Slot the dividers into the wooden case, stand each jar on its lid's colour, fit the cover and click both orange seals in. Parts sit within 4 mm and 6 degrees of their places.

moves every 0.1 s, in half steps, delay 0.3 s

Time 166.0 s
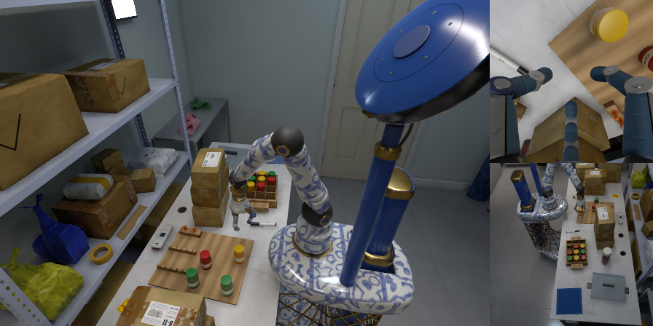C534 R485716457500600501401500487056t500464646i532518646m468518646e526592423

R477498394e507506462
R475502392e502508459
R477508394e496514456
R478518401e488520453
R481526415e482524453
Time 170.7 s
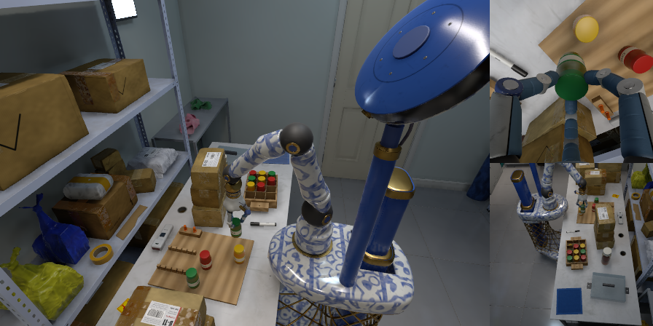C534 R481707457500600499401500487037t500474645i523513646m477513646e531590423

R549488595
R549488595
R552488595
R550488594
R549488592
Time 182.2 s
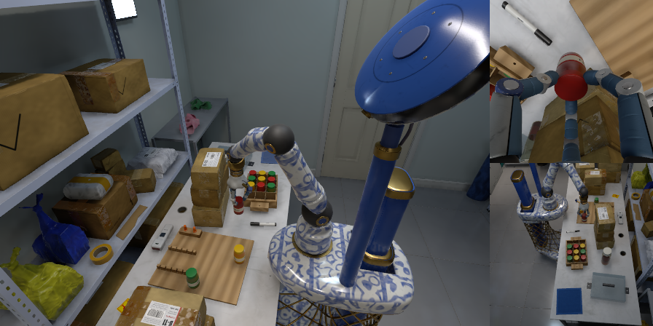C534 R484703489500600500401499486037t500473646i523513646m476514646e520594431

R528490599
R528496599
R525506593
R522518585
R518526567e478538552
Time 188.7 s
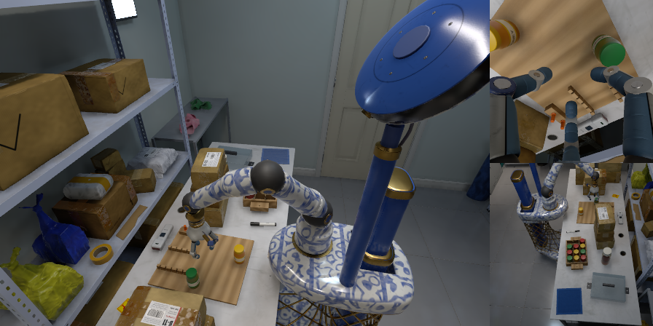C534 R445715424501600501401501487056t500464646i531518646m469518646e509607400

R482532476
R493518490
hold
hold
hold
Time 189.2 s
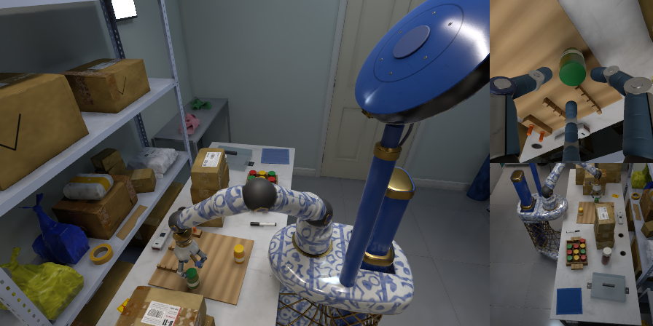C534 R436723411500600500401500487056t500464646i531518646m469518646e503617393

hold
hold
R499512501
R499526501
R500532500
R500530500
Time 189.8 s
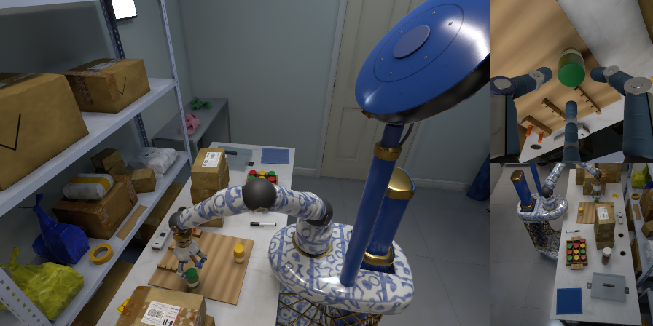C534 R436724411500600500401500487056t500464646i531518646m469518646e502617393

R500524500
R500516500
R501508501
hold
hold
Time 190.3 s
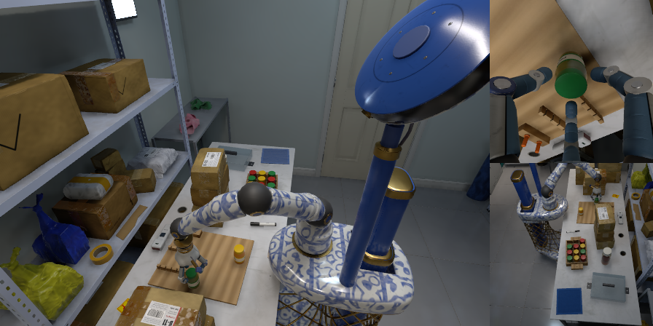C534 R435731411500600500401500487056t500464646i531518646m469518646e499621393

hold
Rt500505500i496497500m504498500
Rt500511500i491494500m509495500
Rt500511500i490494500m510494500
Ri493496500m507496500
Rt500504499i494497498m505497498
Rt500510496i487493494m513493494
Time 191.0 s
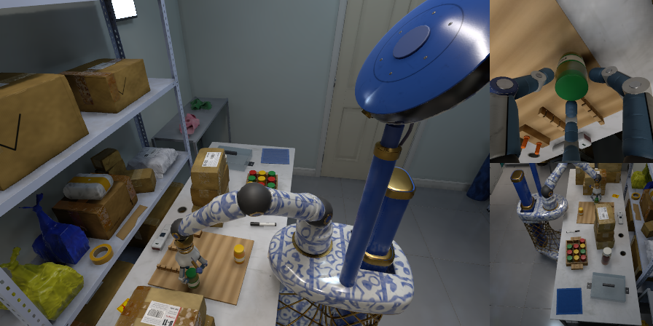C534 R436732411500600500401500487048t500469646i528516647m472516646e499621393

Rt500516493i480489489m520489490
Ri481489490
R500488500m519489491
R500468500t500514494
R506450509
R517436523e528464509
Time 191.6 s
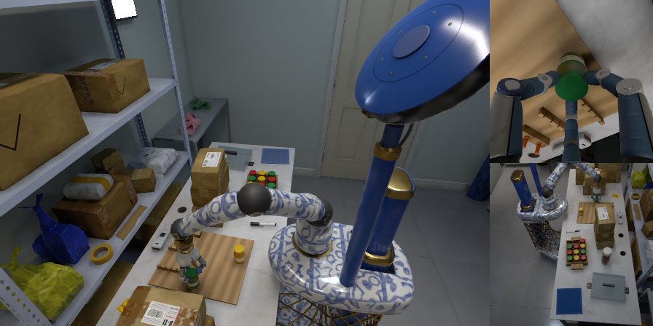C534 R436732411500600500401500487037t500474646i523513646m476514646e499621393

R531436543
R546446561
R555458575
R559468582
R559474585
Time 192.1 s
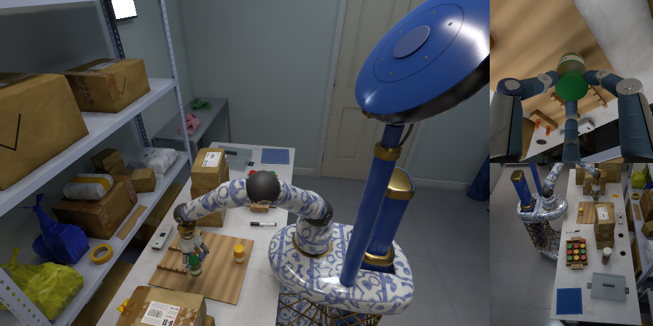C534 R440718418499600500401499487037t500474646i523513646m476514646e505613395

R560478587e525470537
R560480587
R560482587
R559484588
R557484589
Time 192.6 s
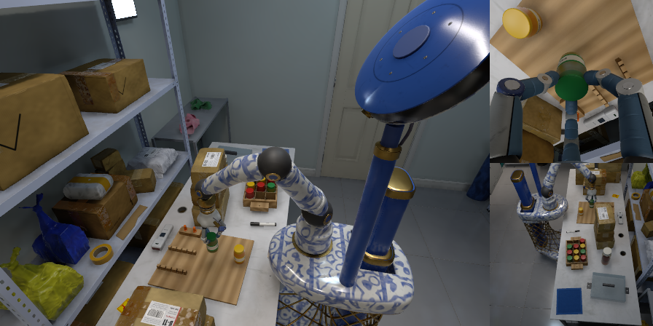C534 R457710440499600499401499487037t500474646i523513646m476514646e514601407

R557484589
R557484589503500497500e510492533
R555484589e504496530
R555486589e501496535
R555486592e498498538
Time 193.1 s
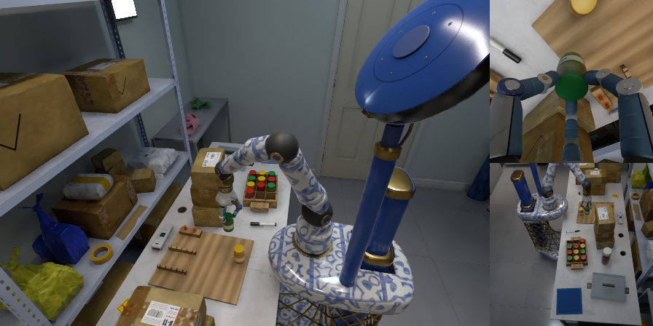C534 R473706464499600499401499487037t500474646i523513646m476514646e521594420

R552486592
R550486591
R550486591
R552488592
R550492594e477518548
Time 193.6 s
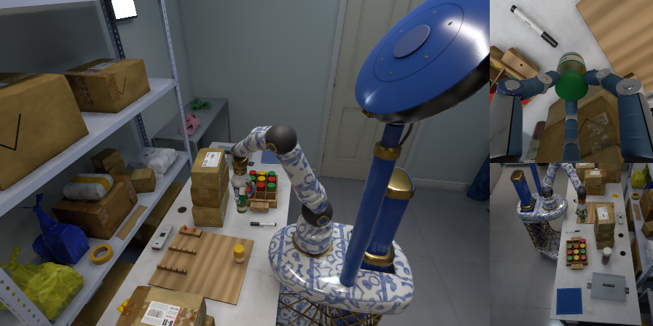C534 R488702489500600500401500486037t500474646i523513646m476514646e521593430

R548496594
R548500594
R546506589
R542518579
R534526562m518488491
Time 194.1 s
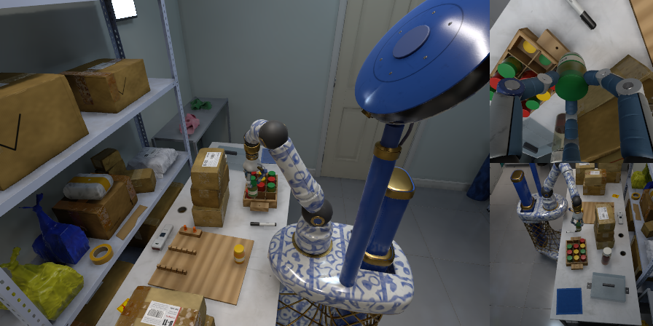C534 R502700515500600500401500486037t500474646i523513646m476514646e517597444

R521530541
R510524521
hold
R501500501
hold
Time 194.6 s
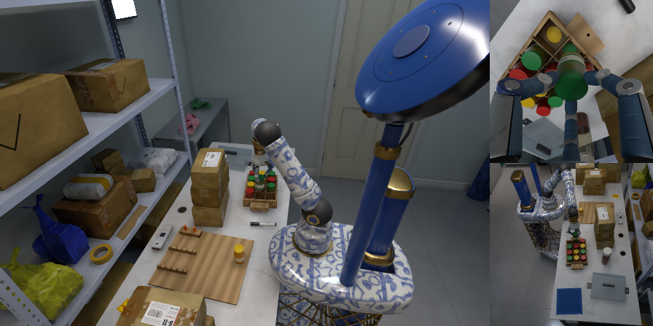C534 R511707532500600500401500486037t500474646i523513646m476513646e513605460

hold
R500516497501500499500e489508500
R500534497e483516506
R499544499503500500500
R500544500
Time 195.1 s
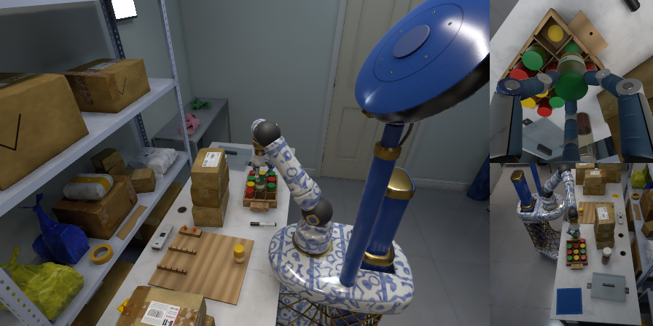C534 R511708533500600500401500487037t500474646i522513646m476513646e513606462

R501538499i483490492m519489491
R500532500
R500534500
R500540500
R500538500
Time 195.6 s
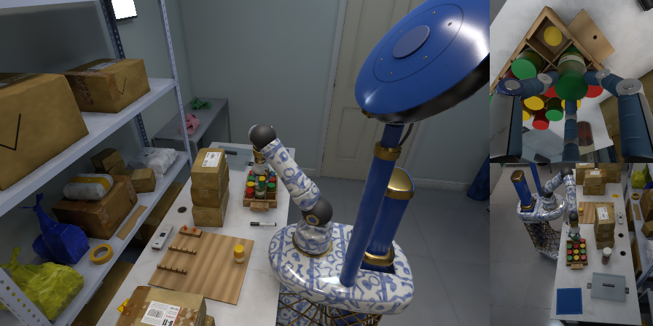C534 R511720533500600502401501487037t500474646i523513646m476513646e510610465

R501534499
R501522499
R500514500
R500506500
R500502500
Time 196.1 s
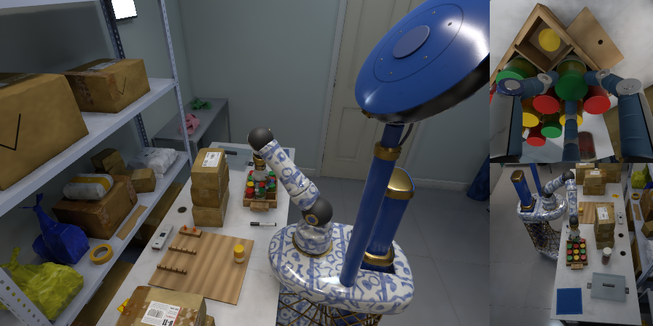C534 R511730533500600501401501487037t500474646i523513646m476513646e508615469

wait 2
R500500500t500511495i487492494m515492493
R500502500t500504498i496497498m505497498
Rt500499500i501500500m499500500e493506499
Rt500499500i501501500m499501500
Rt500499500i501501500m499501500
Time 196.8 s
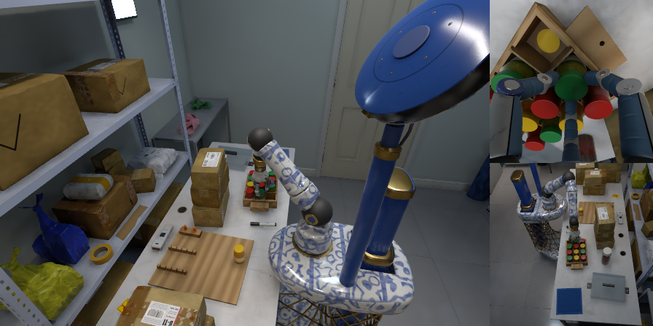C534 R511732533500600502401500487037t500474646i523513646m476513646e507616470

R500496500t500498500i502501500m499501500
R500478500t500494500i505503500m495503500
R499458496t500492500i506504500m494504500
R493446482t500494500i505503500m496503500
R486444463
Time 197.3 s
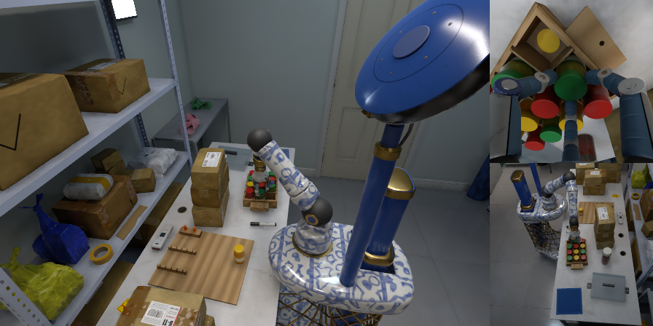C534 R511731533500600502401501487043t500470646i525514646m473515646e507616470

R478452438
R469464415i501501500e509458427
R467476404497500500500e509464424
R465486402
R464492401
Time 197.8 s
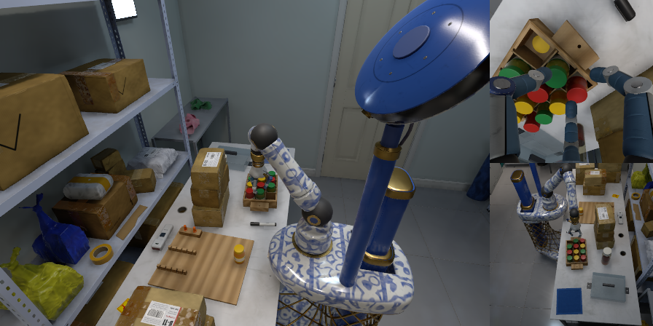C534 R507718522500600502401500487056t500463646i531518646m469518646e510606459

R462496399
R464498398
R464500401e520484441
R464500401e517488444
R462500399497500500500e522490448
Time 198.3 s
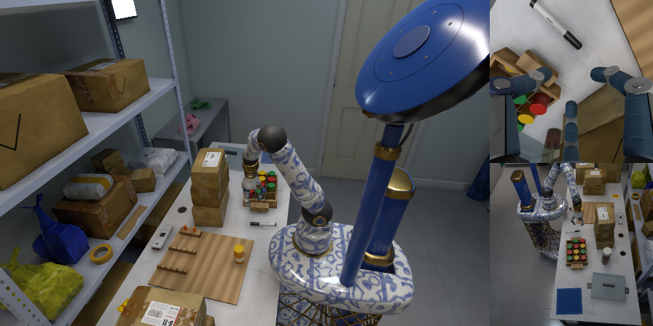C534 R497715495500600502401500487056t500463646i531518646m469518646e515597439

R465502399
R468504399
R469506398
R474510399
R482518405e506504460
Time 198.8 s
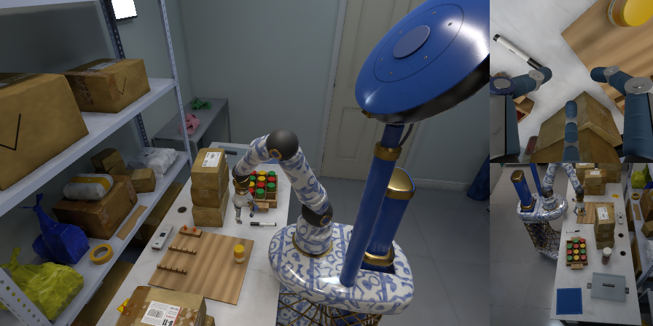C534 R487715467500600501401501487056t500463646i531518646m469518646e521594423

R492526415e499508465
R499530439e493508476
R504528465e489508489
R504518484497500500500e492504497
Re497502503
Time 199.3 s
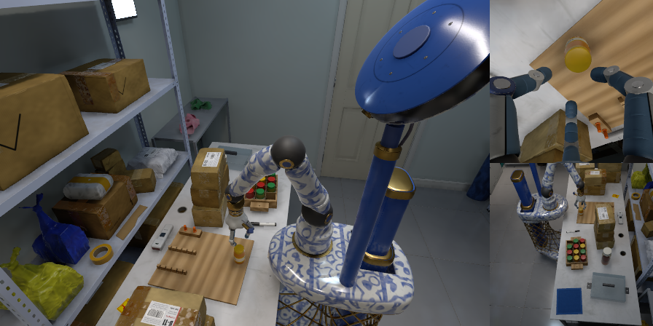C534 R483720442500600502401501487056t500463646i531518646m469518646e524594411

hold
hold
hold
hold
R500510500
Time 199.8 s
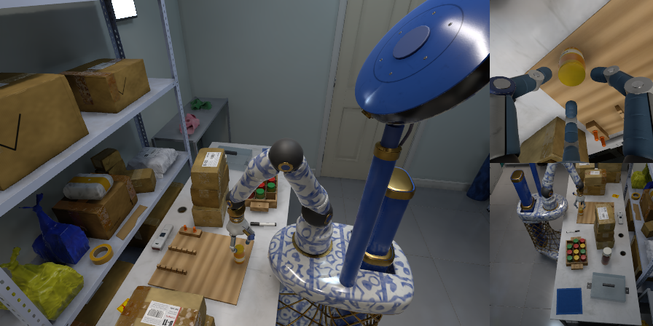C534 R483723438501600500401501487056t500463646i531518646m469518646e523596410

R500524500
R500532500
R501530499
R501524499
R500516500
hold
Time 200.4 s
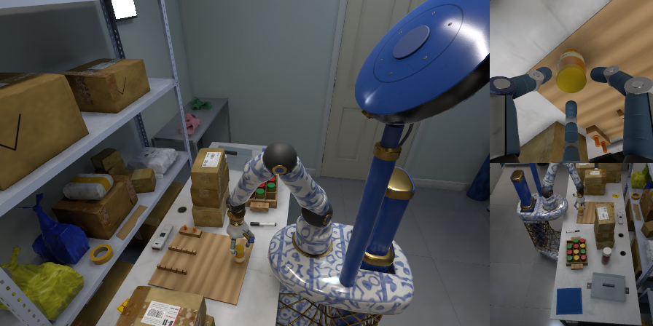C534 R483729438501600500401501487056t500463646i531518646m469518646e518598410

hold
hold
Rt500505500i496498500m504498500
Rt500511500i491495500m509495500
Rt500511500i491494500m510494500
Rt500510500i491494500m509495500
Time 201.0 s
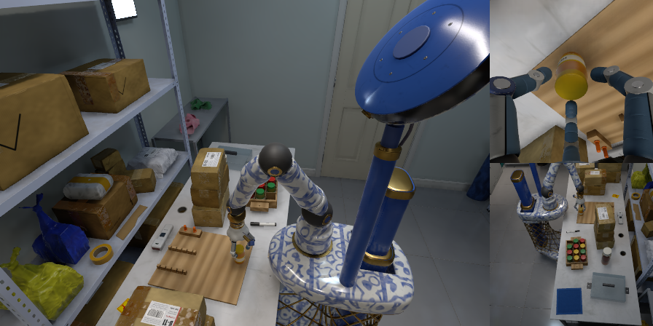C534 R483732438500600500401501487056t500463646i531518646m469518646e515599411

Rt500503499i496497499m505497498
Rt500509496i489494495m512493494
Rt500513494i484491492m517490491
Rt500510496i488494494m513492494
R500490500
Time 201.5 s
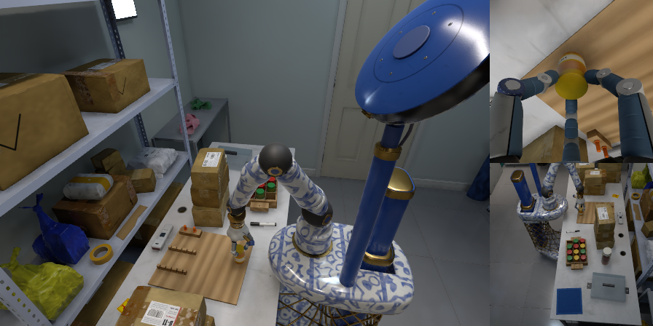C534 R483731438500600500401501487039t500473647i524514647m476514647e515599411

R500472500
R500454508e537480497
R498444524e540478506
R498446547t500511495i486493494m514491493e530480519
R502454574500500500500t500513495i484492493m516490492e515486530
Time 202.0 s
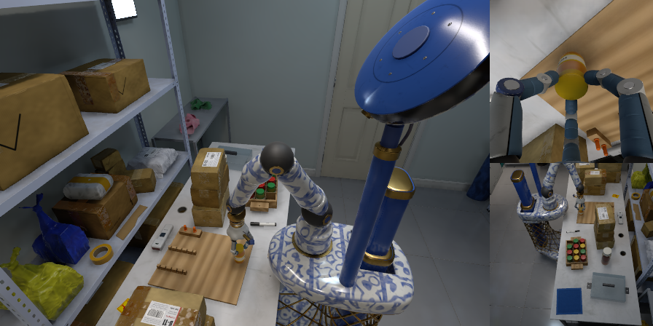C534 R483729438501600500401501487037t500473646i523513646m477513646e518598410

R511464591t500514494i482490492m518489491e504492535
R519472596
R528476594
R535476592i483491492
R540478592
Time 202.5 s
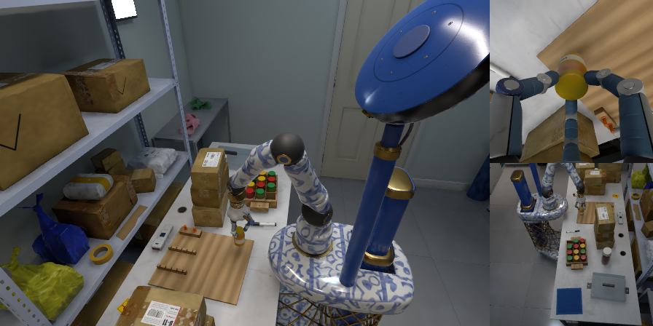C534 R484716454500600499401500487037t500474646i523513646m477513646e524593417

R546478589
R548478588e498500533
R550478585e494504531
R550478585e494506534
R552478587e491506537
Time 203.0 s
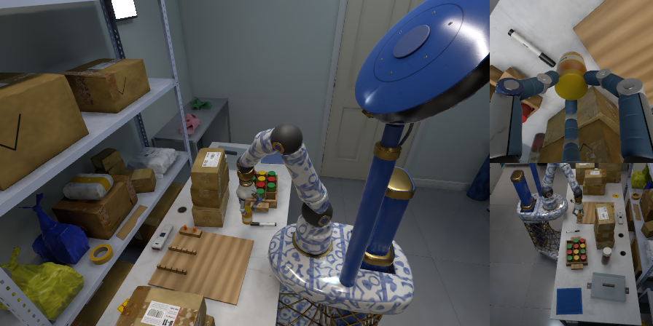C534 R494710479500600499401500487037t500474646i523513646m477513646e525592429

R552478587
R550480585
R552484587
R553490585
R550498582e481526558
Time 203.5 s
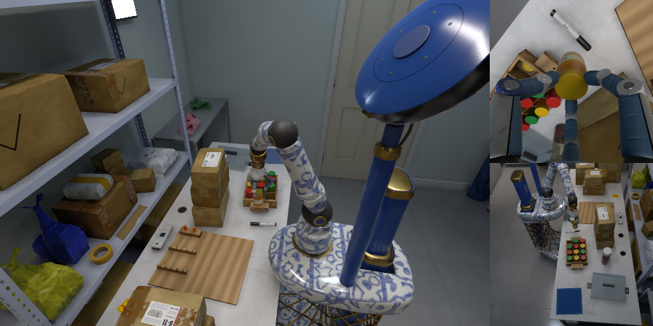C534 R508704503500600499401500487037t500474646i523513646m477513646e523593439

R546510575
R536520560
R524526538
R511522520
hold
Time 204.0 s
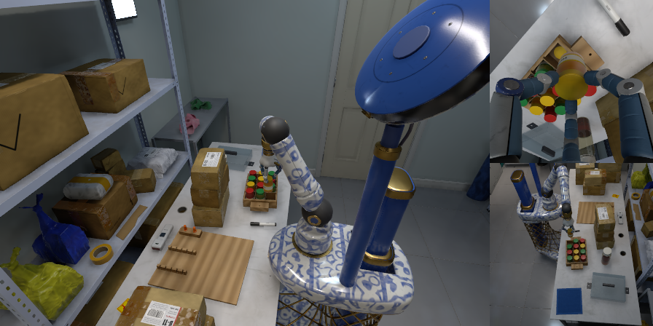C534 R522703526500600499401500487037t500474646i523513646m477513646e519600456

R500500500
hold
hold
R499516499503500500500
R500534497
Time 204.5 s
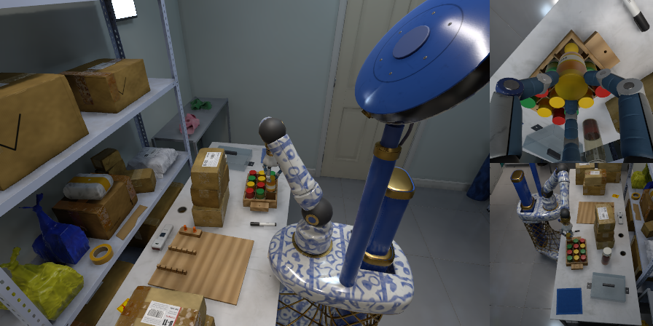C534 R526708531500600499401500487037t500474646i523513646m477513646e518603462

R501544499
R500544500
R500538500
R499532499501500501500e489514514
R499536499
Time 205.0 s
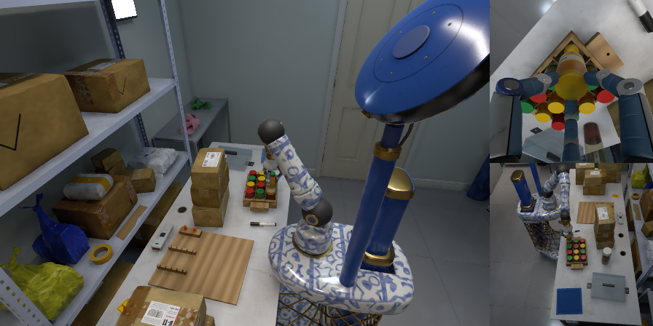C534 R526714531500600501401500487037t500474646i523513646m477513646e517605464

R500540500
R501538501
R500532500m518488490
R501522499
R500514500
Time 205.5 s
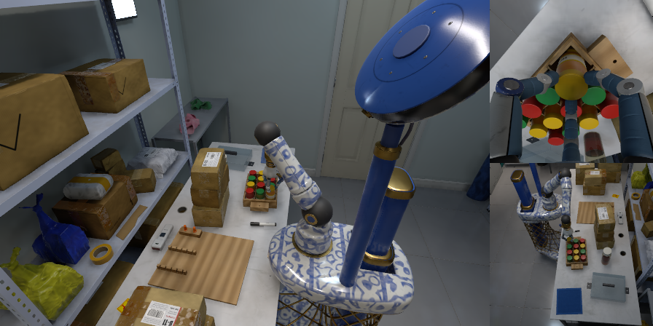C534 R525725531500600501401500487037t500474646i523513646m477513646e514610470

R500506500
R500502500
hold
hold
R499502499t500507497i491495496m510494496
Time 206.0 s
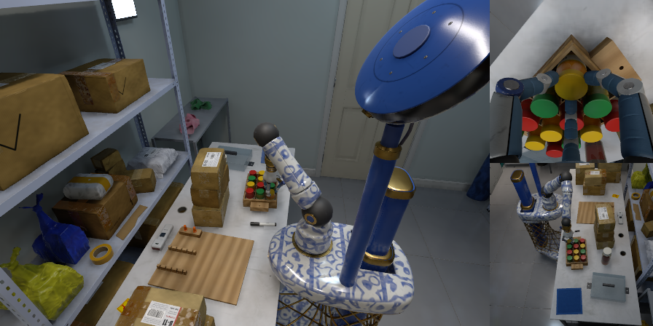C534 R525732531499600501401500487037t500474646i523513646m476513646e513613473

R499504499t500500501i500499500m501500500
Rt500499500i501500500m499500500
R501502499t500498500i502501500m499501500
Rt500498499i502501500m499501500
R500496500t500497500i502501500m499501500
R500478500t500493500i506503500m495503500
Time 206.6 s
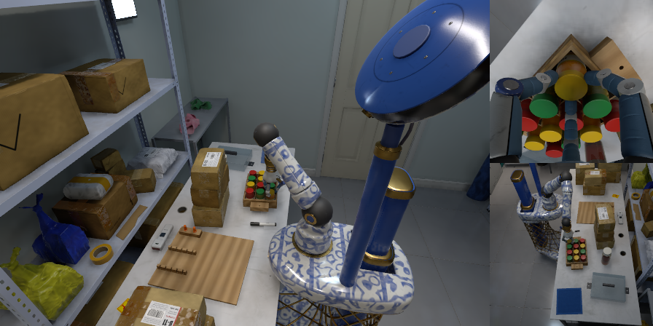C534 R525732531499600501401500487040t500472646i523514646m475514646e513613473

R500460500i506503501m494504500
R501454499m496503501
R500458500t500498501e500484477
R500476500e497494486
R500492500i501501500e499500496
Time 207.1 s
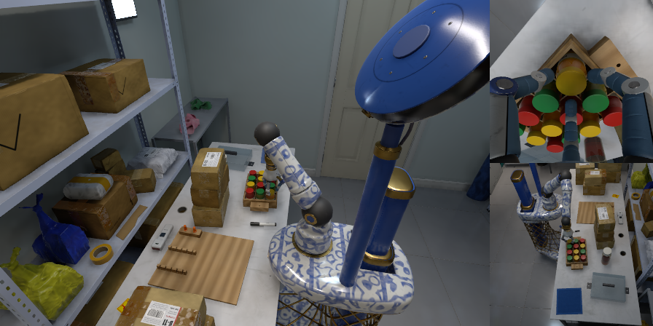C534 R525727531499600501401499487052t500466646i529517646m470517646e514610471

Rm500500499
hold
hold
B500498500
B500493500
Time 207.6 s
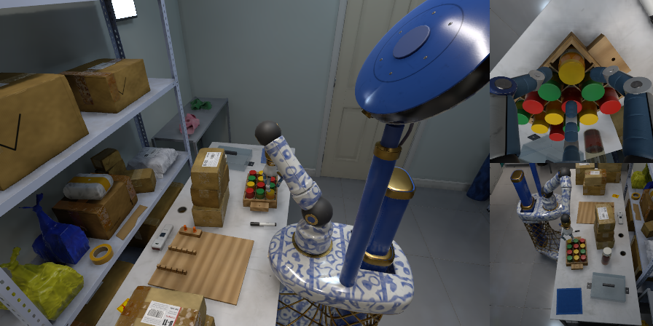C534 R526722531499600501401499487056t500464647i531518647m468518646e514608467

B499488500
B499484500
R500500500 B498479500
B498475500
B498471500
B498467500
